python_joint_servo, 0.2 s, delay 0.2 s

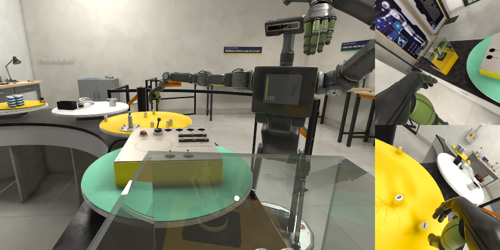R joints 96 120 -86 34 90 -57 -16, -63 -895 178, -1 0 -100, 29 -96 0, 32, tips 15 24 124, 24 70 126, 6 70 125, -10 40 66, -22 39 59. L joints 130 28 -85 86 93 -97 59, 475 95 504, 0 0 -100, -100 0 0, 96, tips 15 12 123, 21 -106 124, 4 -106 125, -13 -107 122, -28 -104 102. Torso joints 380. Base. Camera 1272 104 464, -85 -46 -27, -47 88 0
right.servo_j([1.670, 2.101, -1.499, 0.593, 1.573, -0.988, -0.281])
right.gripper.move(0.032)
right.move_thumb(0.015, 0.024, 0.124)
right.move_index(0.024, 0.070, 0.126)
right.move_middle(0.006, 0.070, 0.125)
right.move_ring(-0.010, 0.040, 0.066)
right.move_little(-0.022, 0.039, 0.059)
left.servo_j([2.277, 0.489, -1.479, 1.505, 1.618, -1.694, 1.023])
left.gripper.move(0.096)
left.move_thumb(0.015, 0.012, 0.123)
left.move_index(0.021, -0.106, 0.124)
left.move_middle(0.004, -0.106, 0.125)
left.move_ring(-0.013, -0.107, 0.122)
left.move_little(-0.028, -0.104, 0.102)
torso.move(0.380)
base.move(0.000, 0.000, 0.000)

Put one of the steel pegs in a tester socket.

right.servo_j([1.689, 2.097, -1.515, 0.578, 1.570, -0.977, -0.295])
right.move_thumb(0.015, 0.023, 0.124)
right.move_little(-0.021, 0.039, 0.060)
